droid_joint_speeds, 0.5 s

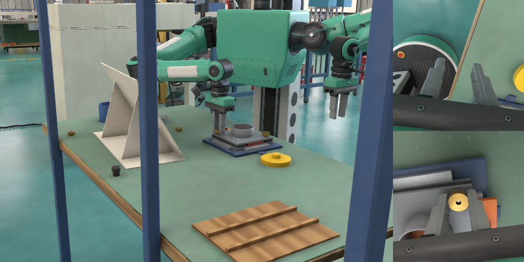R joints 72 11 -84 104 -107 96 112, 462 67 833, 0 0 -100, -35 -94 0, 24. L joints 16 111 -28 136 98 -68 -71, 341 438 919, -1 -2 -100, 96 -29 0, 35. Torso joints 570. Base. Camera 1730 880 1262, -78 -56 -28, -58 81 1

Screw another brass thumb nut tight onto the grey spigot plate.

[-0.03, -0.01, 0.03, -0.01, -0.02, 0.04, 0.43, 1.00, 0.00, 0.00, 0.00, 0.00, 0.00, 0.00, 0.00, 0.68, 0.000, 0.000, 0.000, 0.000]
